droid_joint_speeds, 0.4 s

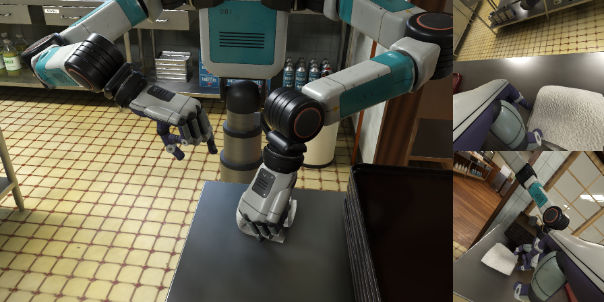R joints 62 42 -53 102 -79 62 140, 507 -33 951, 3 31 -95, 8 95 31, 27, tips 15 16 122, 15 79 123, 6 36 87, -9 31 78, -18 32 70. L joints 86 35 -94 89 80 -68 11, 546 108 831, -29 29 -91, -65 64 41, 22, tips 15 -19 122, 15 -76 123, 6 -36 87, -8 -32 78, -18 -32 70. Torso joints 359. Camera 1120 109 1321, -85 -12 -51, -14 99 0

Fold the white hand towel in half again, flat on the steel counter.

[0.00, 0.00, 0.00, -0.01, 0.00, 0.00, -0.01, 0.71, 0.000, 0.000, 0.000, 0.000, 0.000, 0.000, 0.000, 0.000, 0.000, 0.000, 0.000, 0.000, 0.000, 0.000, 0.000, 0.06, -0.03, -0.05, -0.06, 0.03, -0.07, 0.33, 0.80, 0.000, -0.005, 0.000, -0.001, 0.003, 0.000, 0.000, 0.000, 0.000, 0.000, 0.000, 0.000, 0.000, 0.000, 0.000, 0.001]
